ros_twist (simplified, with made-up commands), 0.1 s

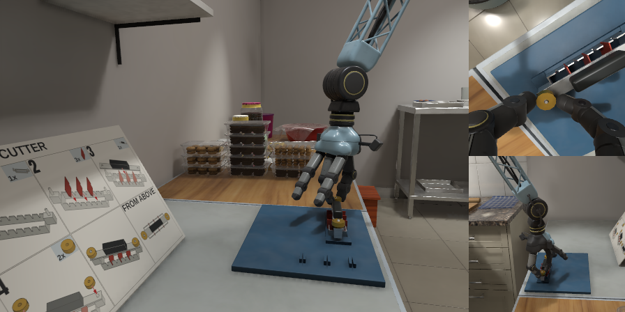R 619 -236 70, 6 3 -100, 84 54 7, 25, tips 0 -26 176, 30 122 159, 0 22 178, -30 123 158. Camera 1005 537 334, -16 -97 -19, -99 17 -2

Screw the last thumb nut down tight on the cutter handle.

twist: {linear: {x: 0.000, y: 0.000, z: 0.000}, angular: {x: 0.00, y: 0.00, z: -1.63}}
gripper: {position: 0.008}
thumb: {thumb_x: 0.000, thumb_y: 0.019, thumb_z: -0.003}
index: {index_x: 0.000, index_y: -0.040, index_z: 0.037}
middle: {middle_x: 0.000, middle_y: -0.036, middle_z: -0.013}
ring: {ring_x: 0.000, ring_y: -0.035, ring_z: 0.025}
